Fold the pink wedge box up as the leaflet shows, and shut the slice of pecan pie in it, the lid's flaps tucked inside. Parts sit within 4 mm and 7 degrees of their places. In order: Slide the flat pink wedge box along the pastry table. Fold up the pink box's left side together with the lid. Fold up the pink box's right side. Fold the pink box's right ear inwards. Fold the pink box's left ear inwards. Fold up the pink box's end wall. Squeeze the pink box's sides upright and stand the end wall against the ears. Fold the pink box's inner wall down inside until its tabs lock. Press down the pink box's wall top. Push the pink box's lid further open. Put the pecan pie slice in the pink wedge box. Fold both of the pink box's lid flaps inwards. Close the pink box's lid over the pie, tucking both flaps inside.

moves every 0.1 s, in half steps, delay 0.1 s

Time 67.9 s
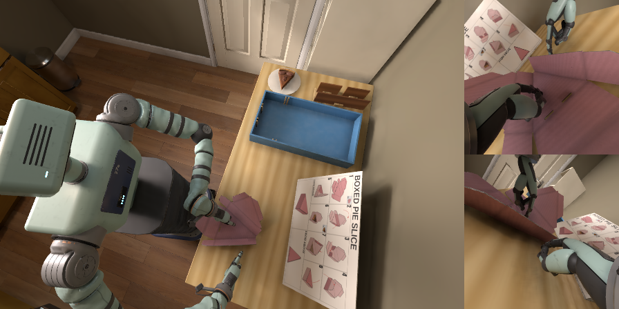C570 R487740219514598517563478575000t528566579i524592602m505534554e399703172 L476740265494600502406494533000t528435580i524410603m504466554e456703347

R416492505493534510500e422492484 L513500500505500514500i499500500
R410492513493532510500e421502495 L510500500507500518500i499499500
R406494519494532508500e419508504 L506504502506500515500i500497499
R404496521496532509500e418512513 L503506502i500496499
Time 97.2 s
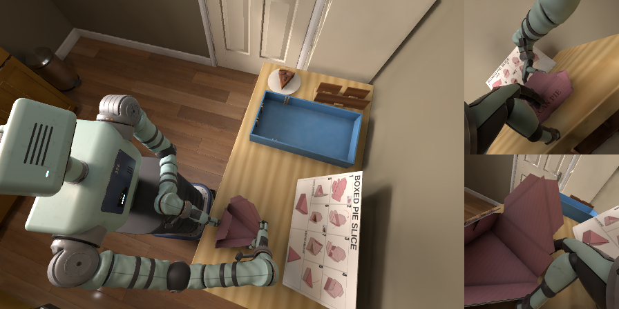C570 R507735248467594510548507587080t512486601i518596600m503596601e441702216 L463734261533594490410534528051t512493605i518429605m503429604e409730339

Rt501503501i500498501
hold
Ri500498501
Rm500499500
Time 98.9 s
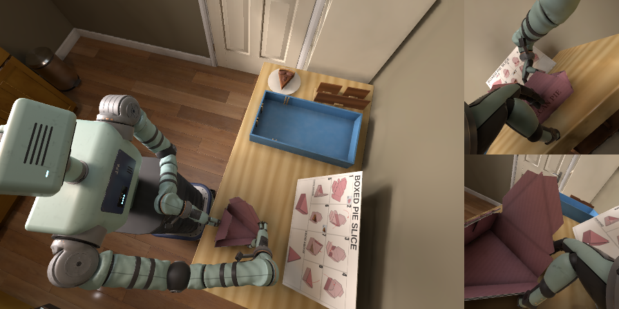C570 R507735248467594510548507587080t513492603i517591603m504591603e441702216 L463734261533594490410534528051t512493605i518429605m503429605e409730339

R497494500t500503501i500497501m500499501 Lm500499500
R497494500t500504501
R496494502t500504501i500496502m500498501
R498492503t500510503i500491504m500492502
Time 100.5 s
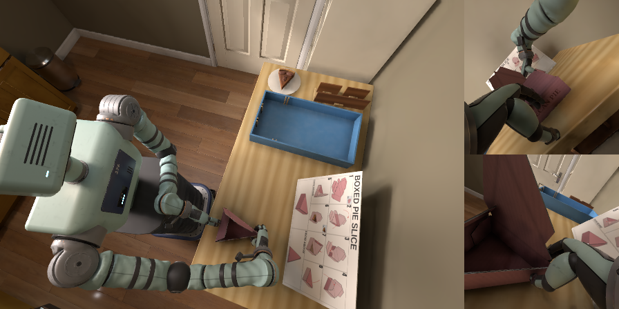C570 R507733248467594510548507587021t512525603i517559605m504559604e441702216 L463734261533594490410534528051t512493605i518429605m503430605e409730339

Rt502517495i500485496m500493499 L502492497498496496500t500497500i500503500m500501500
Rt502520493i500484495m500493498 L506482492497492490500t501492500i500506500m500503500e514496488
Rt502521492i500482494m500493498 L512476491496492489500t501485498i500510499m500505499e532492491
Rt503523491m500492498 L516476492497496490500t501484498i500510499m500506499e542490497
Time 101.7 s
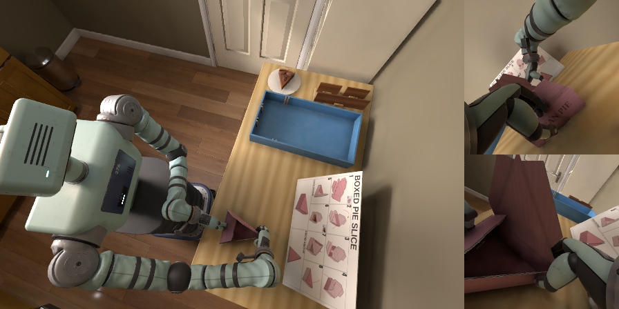C570 R509733248468594510549507587020t503527602i515560605m502560605e442701216 L475729256533594491409534524020t513486604i517454601m504453600e425725334

L522516501507500520500i501469504m499470507e524486488
Li501464504m499467507e516492499
Li501461503m499464507
L519520502503498502500i501458502m499461506
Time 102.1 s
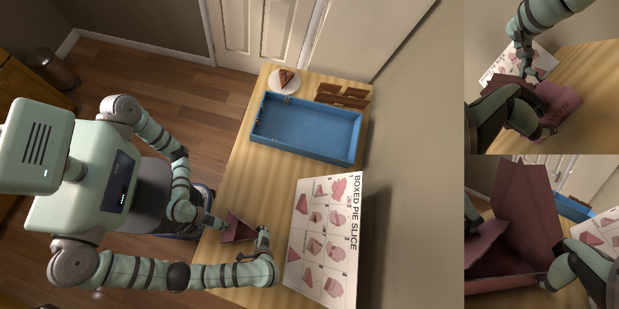C570 R509733248468594510549507587020t502527602i515561605m502560605e442701216 L475729256525597492407526525020t513485604i517453601m504452600e427723332

Li501455501m499459506
Li501453500m499458505
Li501453498m499456503
R500498500500500500500 L500498500500500500500t500496500i501457499m499459504
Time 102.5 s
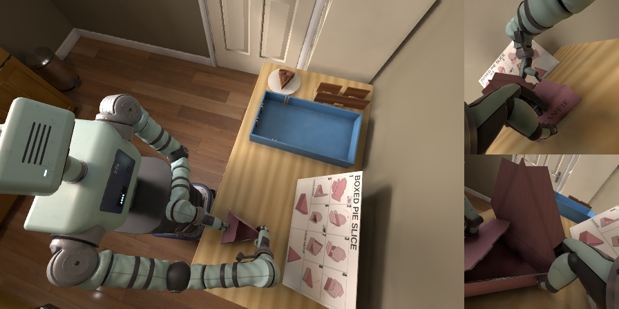C570 R509733248468594510549507587021t499528601i515562605m502561606e442701216 L474729256524597493407526525025t513485604i517448603m504448601e426723332

R500500500 Lm499460503
Lm498467501
Li502473496m498472501
Li502474496m499473501
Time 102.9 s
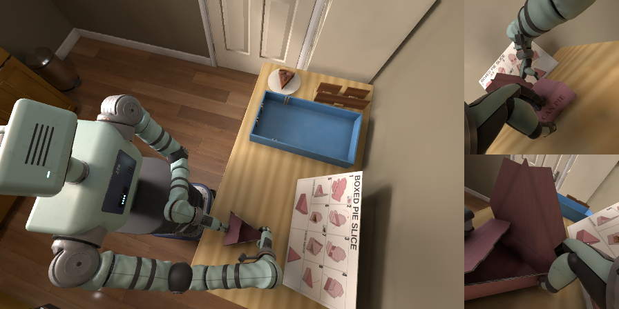C570 R511732247469595510550507586020t498528601i516561606m502561606e443700216 L473729256525597492407526525034t513481604i517434606m503435605e425724331

Li502476497m499475501
Rt515521493i501479494 L508504503t500505500i501476495m499474499e512496507
Rt512520494i500482495m501490497 L489502504500500500500i499511501m500483498e513498512
Rt510518495i500485496m500492498 L475494506498502496500t500500499i499509503m501497498e514498515
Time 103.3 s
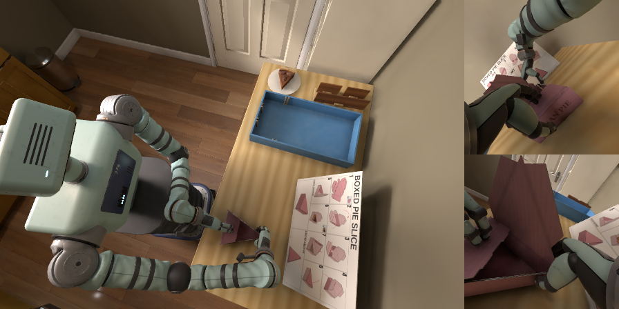C570 R509733247469594510549507587020t504526603i518559605m503558605e442701216 L473728256526596492407527524062t513484604i519412603m502409606e427723332

Rt508516495i499487496m500494498 L470486507499502494500t501489498i499515504m501511500e514496515
Rt507515496i499488497m500495499 L472482507499500494500t501486497i499511502m501515500e510496510
Rt505513496i499489497m500496499 L475482506498500493500t500506501i500505500m500503500
L481482506498500493500t499512502i500506499m500502500
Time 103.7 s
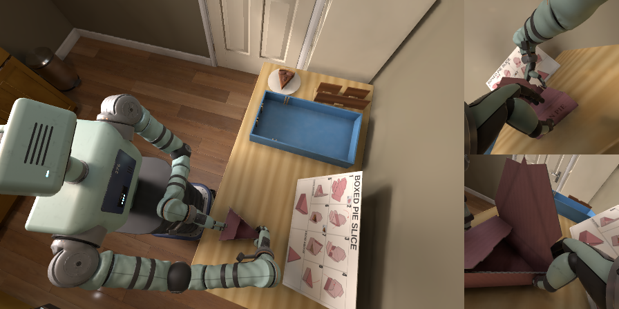C570 R509733247468594510549507587021t506524604i518559605m503557605e442701216 L467725257531595491409532525039t513476603i517428606m503420605e428723335

Rt503514496 L486480505499500494500i500506499m500506500
Rt503518495i500488497 L492482504499500494500i500502499m500512500
Rt503519494i500487497m500495499 L496488502i500503500m500512500
Rt504520493i499486496m500494498 Lt501496499i500503500m500499500
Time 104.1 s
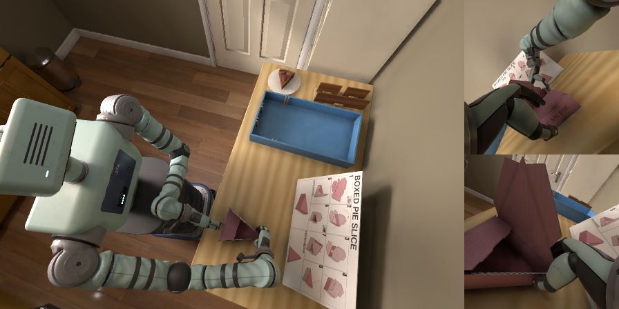C570 R509733247468594510549507587021t505524603i518559605m503557605e442701216 L466722258534593490410536524046t512487605i518432605m503427605e427723335

Rt504519494 L499498502t501489499i500508500m500498500
Rt504517495i499487497 Lt500501500i500501500m500501500
Ri499488497 Li500498500m500506500
Rt504516495m501495498 Lm500506500
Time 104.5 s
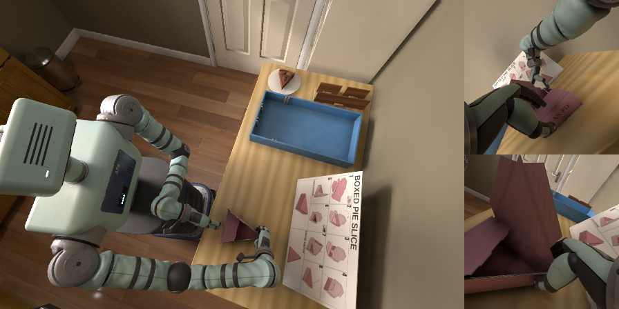C570 R509733247468594510549507587020t504525603i518558606m503557605e442701216 L466722258534593490410536524038t513483604i518436605m503428605e427723335

R498498503t503515496i499489497m501495499
hold
hold
Rm500496499 L521500498t500501500i500499500m500499500
Rt504514496i500490498 L541502496500502497500t500502500
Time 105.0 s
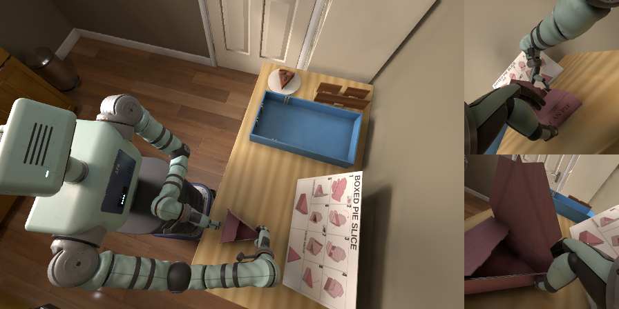C570 R509733248468594510549507587021t503524603i518558606m504557606e442701216 L466722258534593490410536524042t512487605i518433605m503433605e427723335

R499498502i500491498 L545506494e543480512
L542508494500502497500e540480510
Rt504513497 L536512495
Rt503510497i499493498m500497499 L528514493t501499500i500501500m500501500
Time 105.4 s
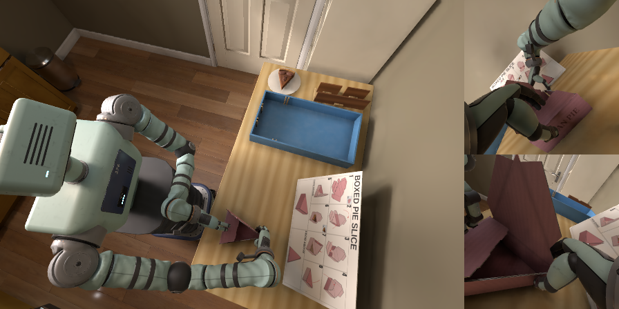C570 R509733248468594510549507587021t503524603i519558606m504557606e442701216 L475724256536593490411537526044t512489605i518433605m503432605e435720336

Rt501503500i500498500m500499500 L518512496500500503500
Rt500499500i500501500m500501500 L508510499501500508500t500499500
Rt500499500i500501500m500501500 L503512500503500510500t500495500i500503500m500502500
Rt500499500i500502500m500502500 L500514500503500510500t500490499i500506499m500503499
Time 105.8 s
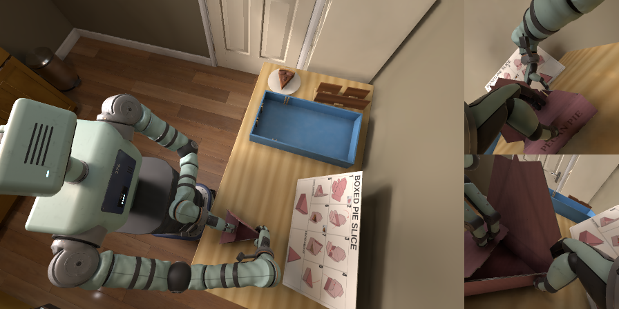C570 R509733248468594510549507587023t503523603i519559606m504558606e442701216 L480728255533594490410534526043t513488605i518433605m503433605e437718336

Ri500501500 L500516500504500515500t501484498i500510499m500506499
L500518500506500522500t501486497i500509499m500506499
L502520501506500525500t501488497i500508498m500505499e502496484
L502522501506500525500t501494499i500504499m500502500e505494486
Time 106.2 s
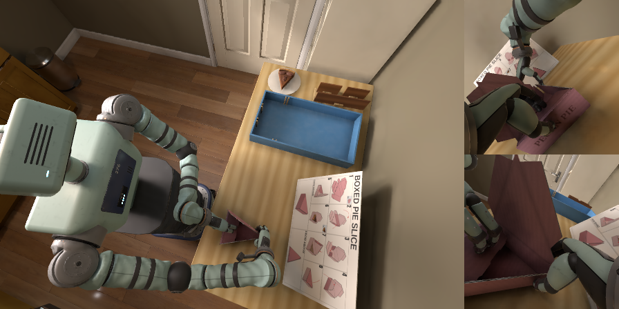C570 R509733248468594510549507587026t502522603i519561606m504560606e442701216 L480732255522597494406522527026t513478604i518440605m503438604e436719334

L502514501505500516500t500496500i500503500m500502500
Rt502501500 Lt500500501i500500501
Lt500501501i500498501m500500501
Lt500502501
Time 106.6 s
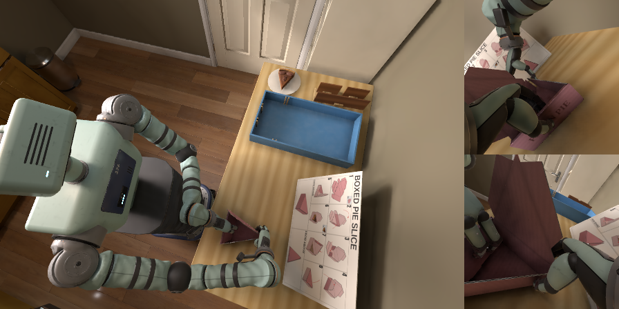C570 R509733248468594510549507587027t502521603i519561606m504560606e442701216 L480735255509600497404510527022t513476604i518444604m503441604e436718331

Ri500499499 L499502502t500499500i500500501m500501500
L497508500500498503500t500499500i500501500
Rt502501499 L493516500501498506500t500498499i500502499e506496499
Ri500498500 L492514501502500504500i500502499e509496504
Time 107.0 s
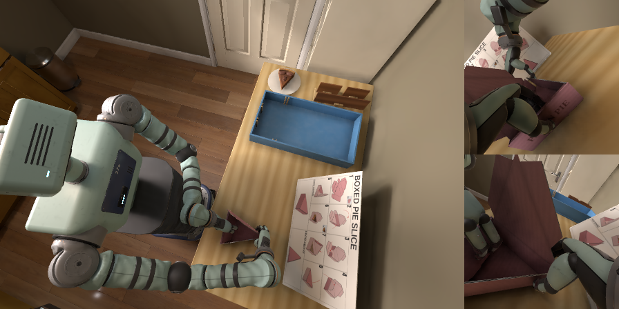C570 R509733248468594510549507587027t503521603i519561605m504560606e442701216 L480736255508600497404509527024t513478604i518442605m503441605e436718331

L493506502502504501500t500501500i500499500m500501500
Rt509501501i499499500m499497499 L492502504500506500500t500497499i500501500
Rt509505500i499497499m499496498 L492500504500506500500t501488497i500507499m500503499
Rt507504501 L494500505500508500500t502478493i500514496m500506498
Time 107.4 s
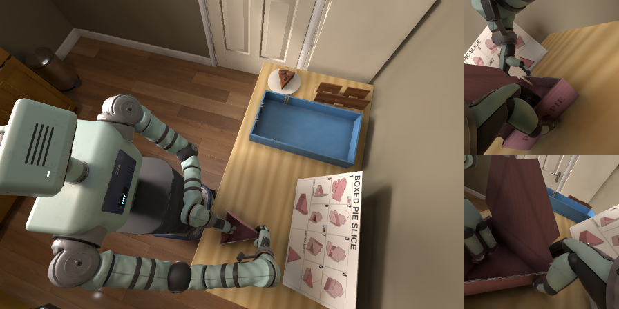C570 R509733248468594510549507587026t506521603i519560605m504560606e442701216 L479738255507600498404507529023t513477604i518442605m503442604e437718333

Rt503505500 L495498504500508500500t502477491i499515495m500507498
Rt503505500i500497500 L496498502500506500500t502478491i499514495
Rt502505499 L496498502500506500500m500505499
Rt502506499i500496500m500497500 Lt502480492i500514495
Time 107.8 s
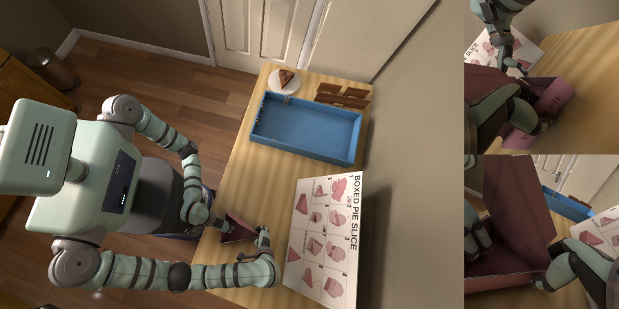C570 R509733248468594510549507587023t509523604i518559605m503558605e442701216 L478739255507600498406507534012t513471603i517446604m503447603e438718334

Rt502504499i500497499 L499498502t502480492i500515495m500505499
Rt502503500i500498500m501498500 L500500503500502500500t501480492
Rt502501500i500499500 Lt501480492m500504499
Rt503500500i499500500m500499500 L502500501t501480491
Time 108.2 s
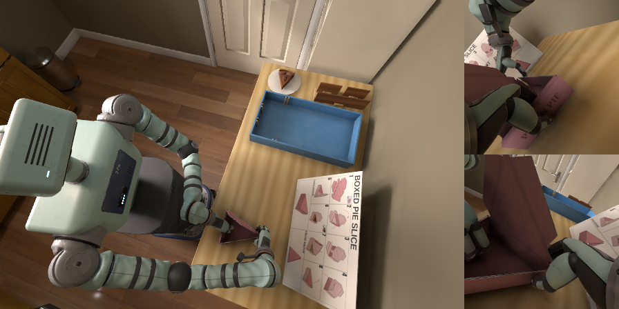C570 R509733248468594510549507587022t508523604i518559605m503558605e442701216 L477739256506600498407507536004t514468602i517451603m503451603e438718335

Rm500499500 L503502500498502499500i499510497m500503500
Rt504500501
L503500502500500500500
Rt504500501i501500500m500499500 Lm501502499
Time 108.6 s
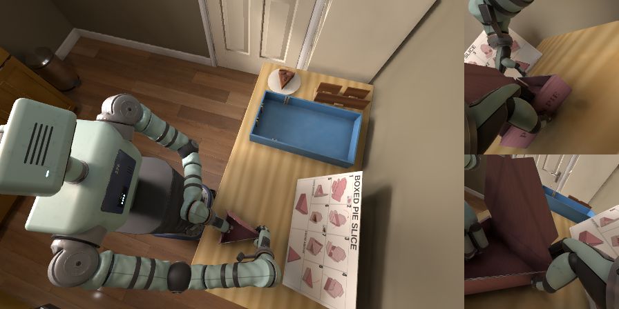C570 R509733248469594510549507587024t508522604i517560605m503558606e442701216 L477739255507600497407507537001t513466602i517453603m503453603e438718336

hold
Rt503500500m500499500
R500500503500496500500t501501500i499500500m500499500
R503500502502494501500t499500500m500501500
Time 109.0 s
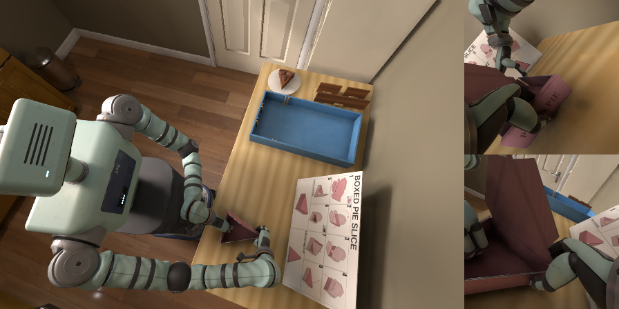C570 R509733248468594510549507587026t509520605i518560605m503559606e442701216 L477739256506600497407507537001t513466602i516453604m504453603e438718336

R506500502502494501500t499499500i499501500
R510502500500494500500t499500500
R522496497497494498500t500499500i500501500m500501500 Lt502483493i501511495m500503498
R534492488498496493500t502497500i500502500m500502500
